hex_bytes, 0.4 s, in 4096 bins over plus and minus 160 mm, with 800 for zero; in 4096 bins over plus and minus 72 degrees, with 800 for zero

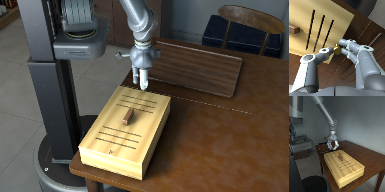R 2 785 1029, 1 100 5, -5 -5 100, 22, tips 0 -23 175, 30 14 176, 0 23 178, -30 95 176. Base. Camera 936, 0 64 77, 100 -1 0

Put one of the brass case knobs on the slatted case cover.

8067F58FA800800800F36800800800800800800800800800800800800800800800
